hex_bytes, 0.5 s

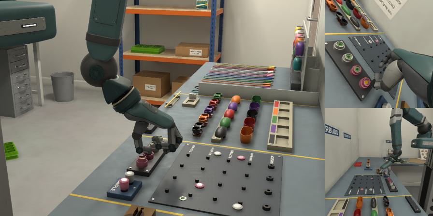R -7 384 805, 4 100 0, 100 -4 -1, 12, tips 18 28 107, 18 66 108, 6 43 74. Camera 1227, 0 32 95, 100 -1 0

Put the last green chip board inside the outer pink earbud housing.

349A1D8478027DFAB1DF0800800800800800800800800800
